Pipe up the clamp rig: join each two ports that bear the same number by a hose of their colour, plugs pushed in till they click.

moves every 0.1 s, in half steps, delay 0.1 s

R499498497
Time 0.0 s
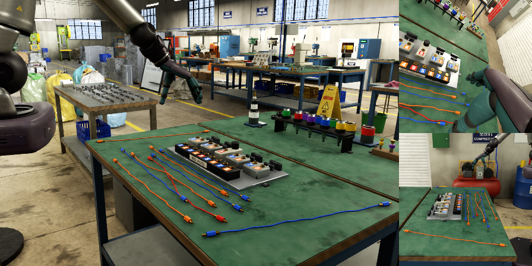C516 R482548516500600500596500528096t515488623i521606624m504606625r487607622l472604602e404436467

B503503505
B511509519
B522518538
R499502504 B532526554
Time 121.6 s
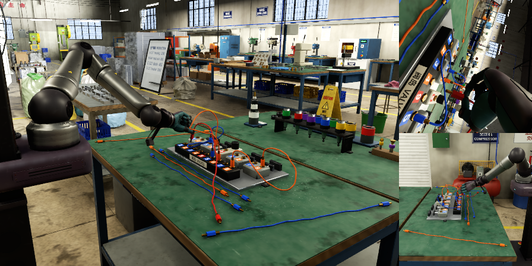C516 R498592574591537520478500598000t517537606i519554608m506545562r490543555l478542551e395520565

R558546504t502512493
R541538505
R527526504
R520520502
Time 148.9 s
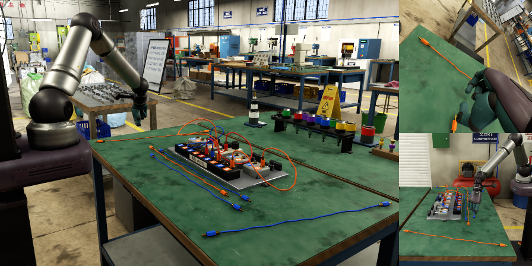C516 R419601633501600500468500595009t517530607i518565608m507544575r490540566l478539560e398492550

R375534566488500536500
R375534566489500534500
R375536566489500534500
R377538564489500534500
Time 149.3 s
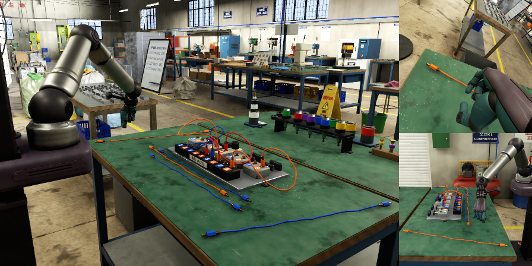C516 R400606643482598494469500595009t517530607i518565608m507544575r490540566l478539560e394503558

R379546563489500534500
R398556552491500530500
R425566535495502522500
R457558520497502513500
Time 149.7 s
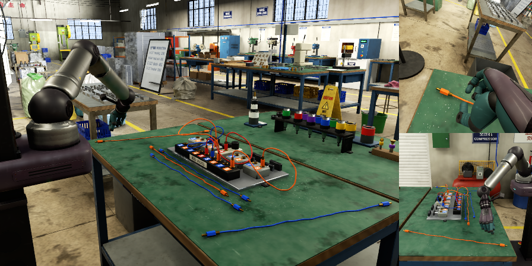C516 R381614653465593488468500595009t517530607i518565608m507544575r490540566l478539560e392517564

R479538506
hold
hold
hold
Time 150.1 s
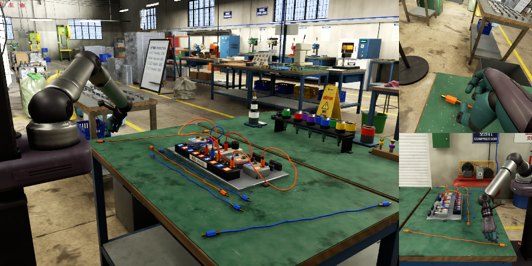C516 R377620655461591488469500595009t517530607i518565608m507544575r490540566l478539560e392522566

hold
R493512495500498500500
R485526494500496500500
R482536494
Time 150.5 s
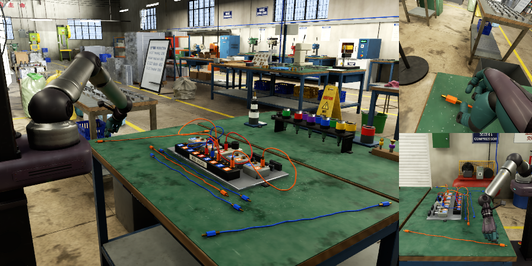C516 R377621655462591487468500595009t517530607i518565608m507544575r490540566l478539560e392523566

R482538494500496500500
R488534495
R493530495
R497520497
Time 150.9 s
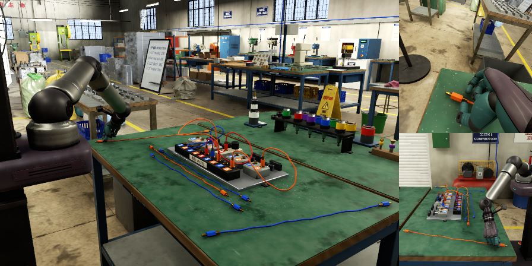C516 R374627654462591486467500594009t517530607i518565608m507544575r490540566l478539560e391527568

hold
hold
hold
Rt500504500i501494500
hold
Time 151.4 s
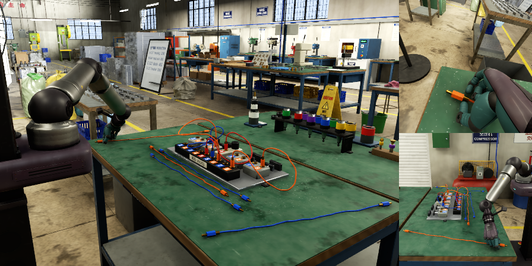C516 R374629654462591487467500594009t518530606i518564608m507544575r490540566l478539560e392528568

Rt500504500
R499500496i500495500
Ri500495500
Rt499502500i500495500
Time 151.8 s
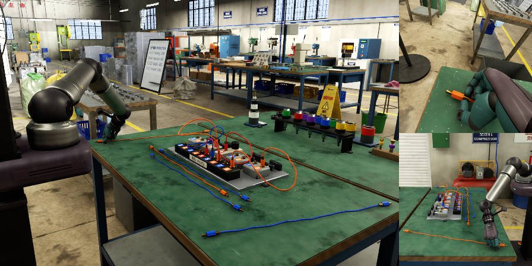C516 R374629654462591487467500594001t518534606i518557608m507544575r490540566l478539560e392528568

Rt500499500i500499500
Rt500501498i500498498m500500498r500500499l500500499
Rt500503498i501497498m500500497r500500497l501500497
Rt500504498i501496498m500500497
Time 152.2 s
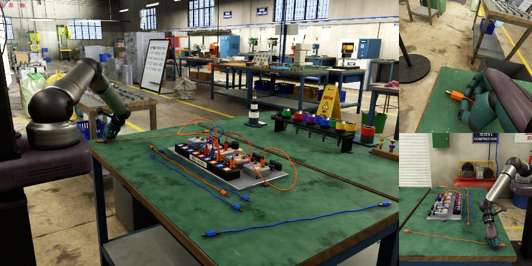C516 R374629654462591487467500594001t518534606i519555608m507544573r490540566l478539559e392528568

Rm500500497r500500497
Rt500503499i500497499m500500497r500500497l500500498
Rt500502499m500500497l500500498
Rm500500497r500501498l500501498
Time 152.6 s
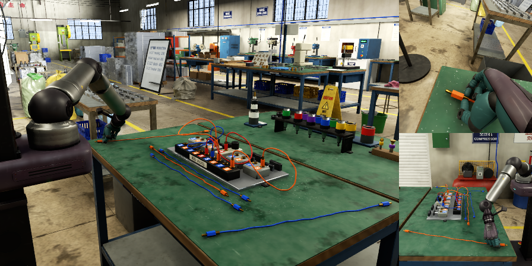C516 R374629654462591487467500594000t518535606i519555608m507544570r490540562l479539556e392528568

hold
R499498498t500503499m500500498r500501499l500501498
R499492498r500501498
R499484498m500501498
R500478497t500502499
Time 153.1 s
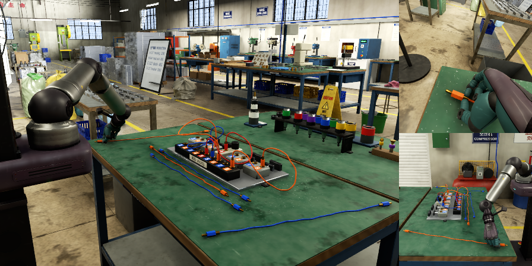C516 R374628654462591486467500594000t518534606i519555608m507544566r490541559l478541553e391528568

R500474497i500498499m500500501
R500474497r500500501l500500501
R499474498
R499480498m500500501
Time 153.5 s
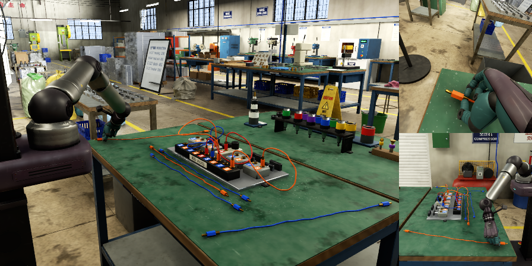C516 R374625654462591486467500594000t518534606i519555608m507544567r490541559l478541554e391525567

hold
hold
hold
R487486472t501503499i501497499m500500501r500500501l501499501e502470490
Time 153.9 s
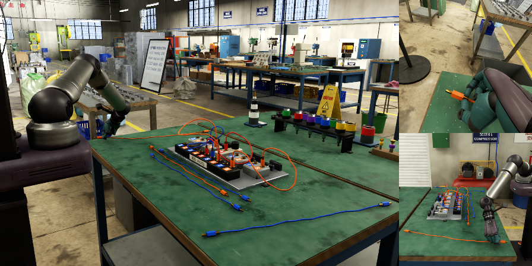C516 R374623654462591486467500594000t518534606i519555608m507544567r490541560l478541554e391524567

R473472445t501507497i501494497
R456456415t501511494i502490494m500500499r500501499l500500499
R444448393t501512493i502489493m500500497r500501497l500501498
R437448379t501512494i502489494
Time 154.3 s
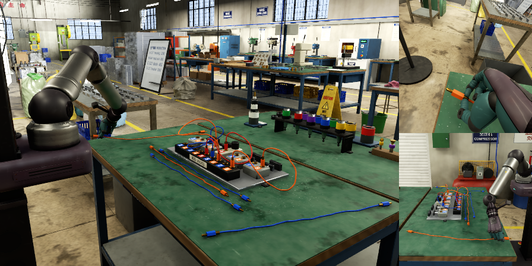C516 R369618644462591487467500594000t518535606i519554607m507544567r490542559l478540554e390512562

R432452370t501515492i502487493m500500497r500501497l500501498
R431460365t502517489i502486491m500501498
R431468362t503519488i502484488
R431476362t504521486i504481486m500501499l500501499
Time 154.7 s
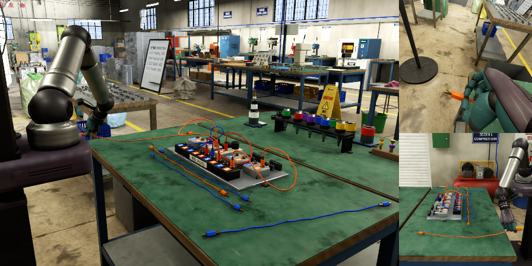C516 R359612625462591487467499594000t517536606i519553607m507545564r490543556l478541552e388496553

R430482361498498501500t504523484i505479484
R429484362t504524483i505478483
R430486361
R430486361
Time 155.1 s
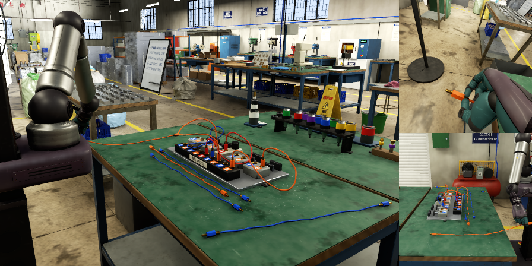C516 R348609604461591487467499594000t517537606i519553607m507545563r490543556l478542551e386486544

R430486361t503521486i504480485m500500499r499501499e446456443
R431486362t503520487i504481486
R435484364t503518489i504483488
R456474368501500494500t503521487i504481486
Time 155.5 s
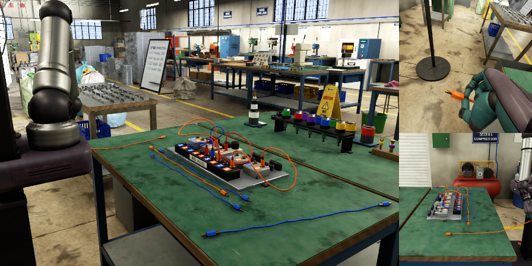C516 R337607583461591486466500594000t517537606i519553608m507545562r490544556l478542551e378479535

R484462379504502489500t504523485i505479484
R535452420506502482500t505525483i506477482
R579444464506500479500t505525482
R612442507508500478500e564454424
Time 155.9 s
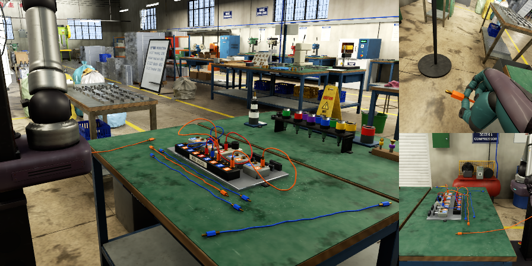C516 R338601569468594489467500594000t517537606i519553608m507545562r490544556l478542551e376471521

R627442528509500477500i506477481e571462432
R631444537508502475500t504522486i505480485e565468437
R633444539508502475500t503518489i504483488m500501499r500500499l500500499e557474440
R634442540508502475500t503514493i503487492
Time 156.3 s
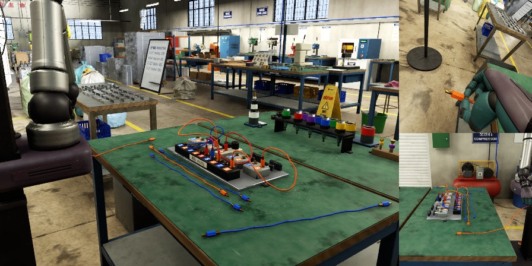C516 R358592574480598493467500594000t517537606i519553608m507545562r490544555l478542551e386465510

R634444540508500475500t503513493
R634446538508500472500m500499501
R636452533510500471500
R641462527510502468500
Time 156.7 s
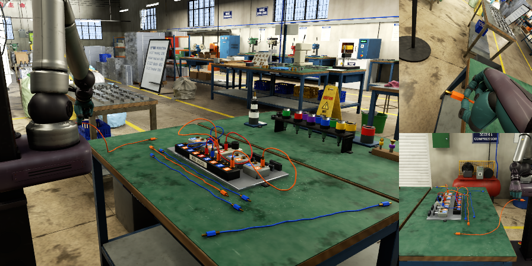C516 R376585580491600497468500595000t517536607i519553608m507545562r490543555l477542550e390463504

R643476520510502468500
R647488512511502466500
R645500503512502464500
R645510497512502461500
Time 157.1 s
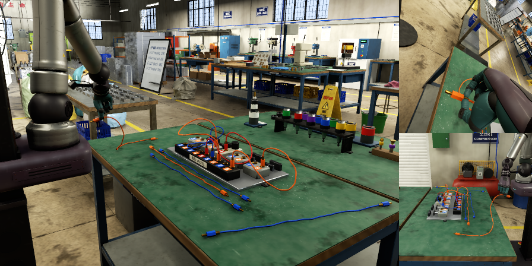C516 R402581583510599504469500595000t517536607i519553608m507545562r490543555l477542550e393462501

R646514495512502461500
R646516495513502459500
R644518493514502457500
R641518493516502453500e497516557
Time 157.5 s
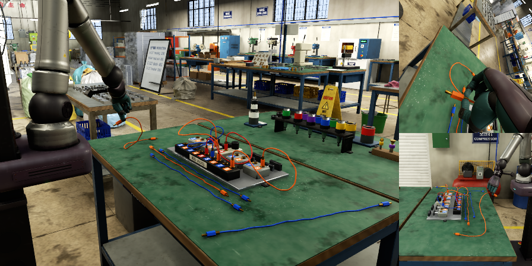C516 R425583583530595510470499595000t517536607i519553608m507545562r490543555l477542550e397464505

R639516493516502450500e483522571
R636512495517502448500
R633510495517504445500t502516491i503485490r500500501l501500501
R631510493517504445500t503518489i504483488
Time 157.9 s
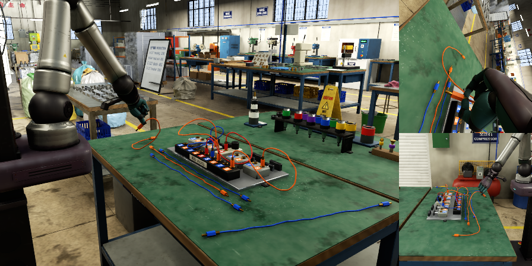C516 R446586583553583517470499596000t517536607i519553608m507545562r490543555l478542550e395467516

R629510493516504443500t503521487i504481486
R629512493514504445500t504523485i505479484
R627512494515502446500t505525483i506478482
R624514494515502446500t505525481i505477480e519598621
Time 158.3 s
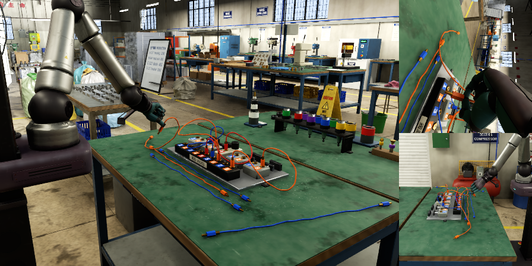C516 R465587582572566521472500596000t516537606i519553608m507545562r490543556l478542551e394474529

R624516494515502446500e532610618
R628526496515504449500e547624614
R629536500513502453500e564632600
R618550505509502467500e572624578
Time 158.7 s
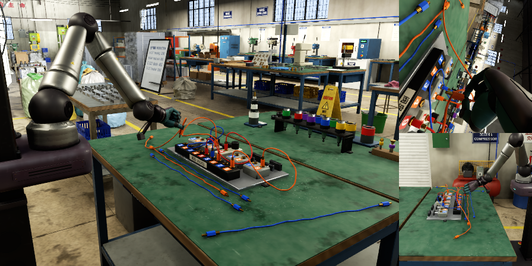C516 R488590582588540524473500596000t516537606i519553608m507545562r490543556l478542551e401495551

R594558508e568608555
R566550508504500492500
R541538505t505523484i505478483
R527526504t504520487i504481486r500500499
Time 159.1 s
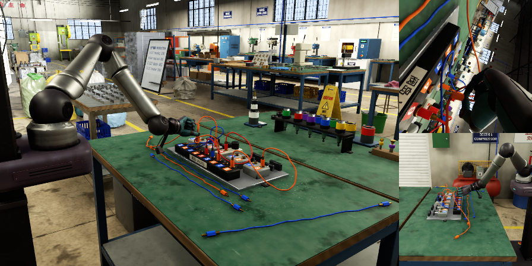C516 R500598584591532525474500596000t516537606i519553608m507545562r490543556l478542551e410509558

R518520503t503516491i503485490m500501499r500501498l500500499
Rt503513493i503487492r500501499
R507506499
Rm500499501r500500501
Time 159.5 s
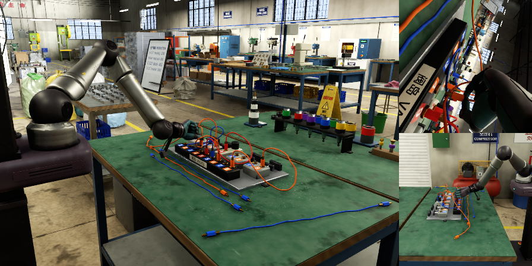C516 R503601585592532525474500596000t516536607i519553609m507546561r490544555l478542550e412512559

hold
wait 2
R497506500
R498512501499500498500
R497516503
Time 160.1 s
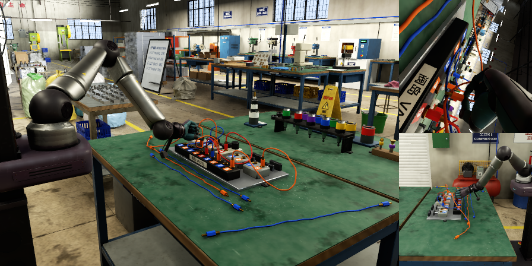C516 R503601585592532525474500596000t516536607i519553609m507545562r490544556l478542550e412512559

R498516501
R499514498
R500512497
R499508493
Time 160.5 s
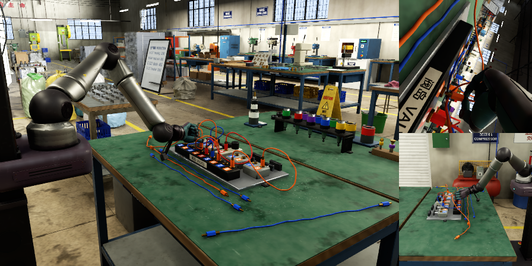C516 R503604585592531525474501596000t516536607i519553609m507545562r490544556l478542550e413514560

R497506490500500503500
R496504485
R495506484498500504500t504516490i504485489r500499500l501499501
R496506483498500504500t504519488i504482487
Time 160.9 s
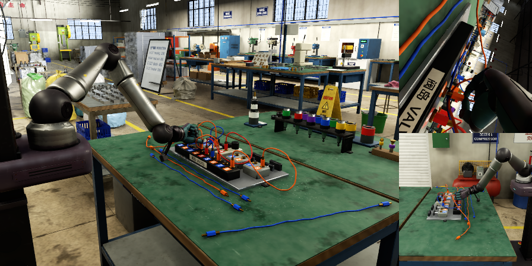C516 R502604584591532525473500596000t516536607i519553609m507545562r490544556l478542550e413514560

R496508483t504521486i504481485
Rt504523484i505479483
Rt505525482i506477481
Rt505526481i506476480
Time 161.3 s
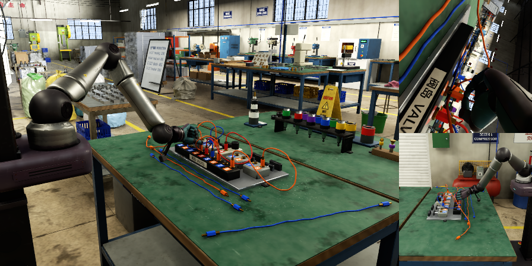C516 R502605583591533525473500596000t517537607i519553609m507545562r490543556l478541551e414514560

hold
hold
R497510490t505527479i506475478
R498514488i506474477
R499520486i507474477
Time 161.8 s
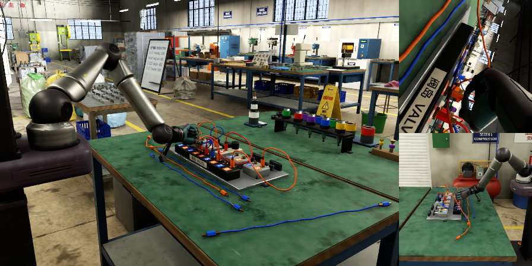C516 R502605583591533525473500596000t517537607i519553609m507545562r490543556l478541551e414515560

R499522486
R499526486
R499530486
R497532487
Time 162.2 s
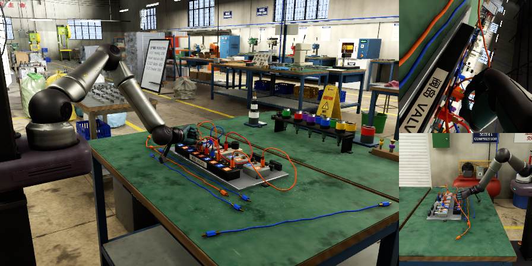C516 R502605582591532526473499596000t517539607i519555609m507545562r490543556l478541551e415516560

R495536488
R497536487495502504500
R500538487
R501538489
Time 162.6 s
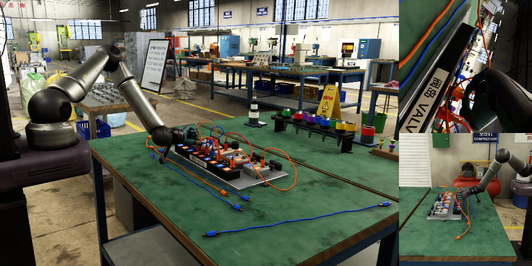C516 R502606582591532526473498596000t516539607i518555609m507545562r490543556l478541551e415516560

R501538492
hold
hold
hold
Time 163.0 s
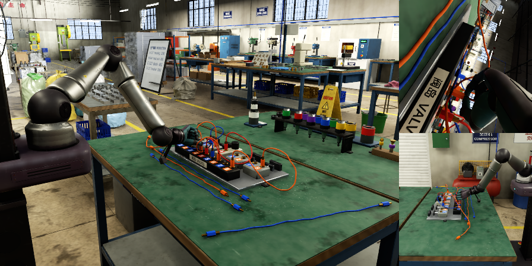C516 R502606582591532525474498596000t516540606i518556608m507545562r490543556l478541551e415516560

R495528491
R494520489
hold
R495526488
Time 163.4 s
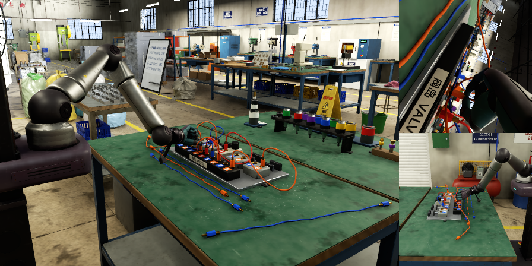C516 R502606582591533525474499597000t516540606i518556609m507545562r490543556l478541551e415515560

R493530488
R493534488
R495536488
R498538488
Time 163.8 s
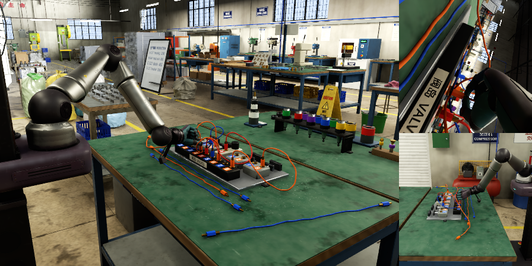C516 R502606582591532525474498597000t516540606i518556609m507545562r490543556l478541551e415516560

R500538490
R499538493
hold
R499538493
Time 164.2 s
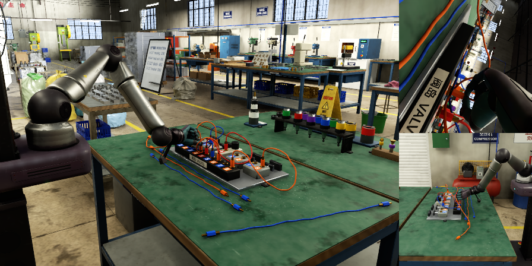C516 R502606582591532525474498597000t516540606i518556608m507545562r490543556l478541551e415516560

hold
hold
R496528493
R495520491
R494522489
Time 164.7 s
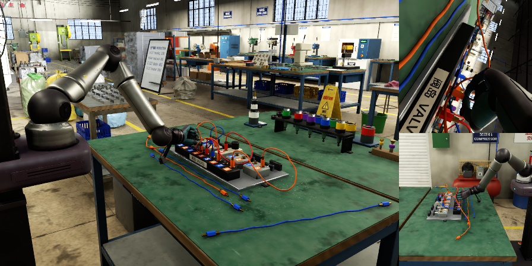C516 R502606582591532525474498597000t516540606i518556609m507545562r490543556l478541551e415516560

R495526488
R493530488
R493534488
R495536488
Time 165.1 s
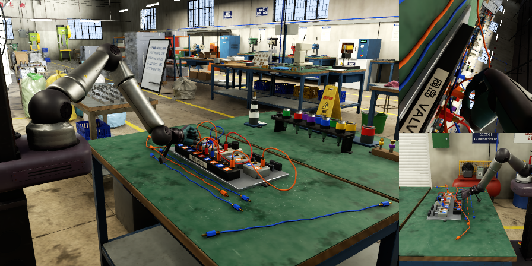C516 R502606582591532525474499597000t517540606i518556609m507545562r490543556l478541551e415516560

R500538487
R502538490
R502538493
R501538494
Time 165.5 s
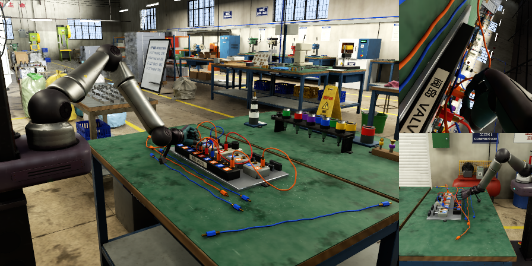C516 R502606582591532525474498596000t516540606i518556609m507545562r490543556l478541551e415516560

hold
hold
R494526492
R490518490
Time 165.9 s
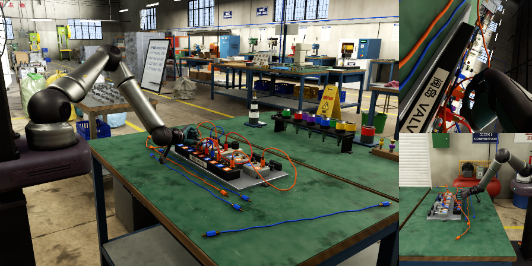C516 R502606582591532525474498597000t516540606i518556608m507545562r490543556l478541551e415516560

R491522489
R491526489
R490530488
R488534489
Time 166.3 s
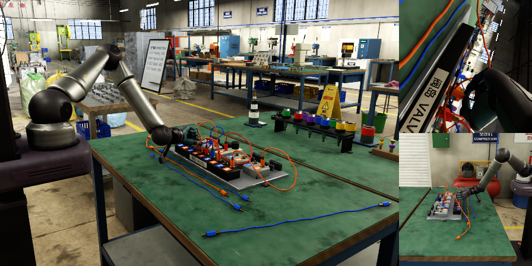C516 R502606582591533525474499597000t517540606i518556609m507545562r490543556l478541551e415515560

R493536488
R498538488
R501538492
R501538494
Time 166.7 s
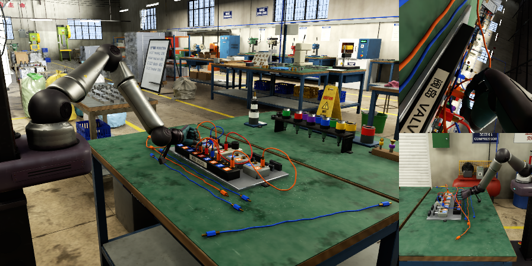C516 R502606582591532525474498597000t517540606i518556609m507545562r490543556l478541551e415516560

hold
R499536496
hold
hold
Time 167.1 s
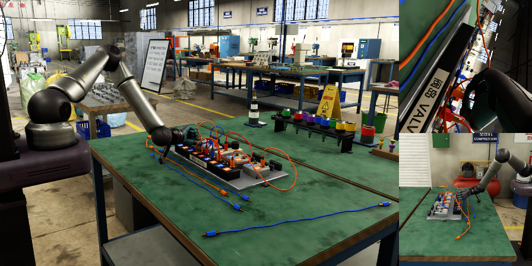C516 R502606582591532525474498597000t516540606i518556609m507545562r490543556l478541551e415516560

hold
R495530494t505522483i506474480m500500501r500500501l500500501
R493522495t503511491i503486490m499499505r500498503l501498502
R492516496t501496499i500502498m499498508r500499505l501498505
R493510498t501490500i499508499m500500506r500498505l501498507
R494508499t501489502i499509500m500500504r500499504
